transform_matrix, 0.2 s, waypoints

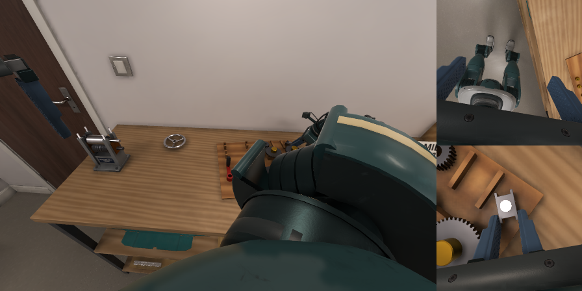R 135 -798 31, 50 -3 -86, -5 -100 0, 24. L 351 -32 445, 0 0 -100, 0 -100 0, 110. Base. Head -54 41. Camera 78 -68 571, 44 -61 -66, -81 -58 0
right matrix: 0.863 -0.054 0.503 0.135 -0.045 -0.999 -0.029 -0.798 0.504 0.003 -0.864 0.031; gripper: 0.024
left matrix: 1.000 0.000 0.000 0.351 0.000 -1.000 -0.001 -0.032 0.000 0.001 -1.000 0.445; gripper: 0.110
base: 0.000 0.000 0.000
head: -0.947 0.722

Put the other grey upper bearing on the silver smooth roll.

right matrix: 0.863 -0.054 0.502 0.136 -0.045 -0.999 -0.031 -0.797 0.503 0.004 -0.864 0.045; gripper: 0.009
left matrix: 1.000 0.001 0.000 0.351 0.001 -1.000 -0.001 -0.032 0.000 0.001 -1.000 0.444
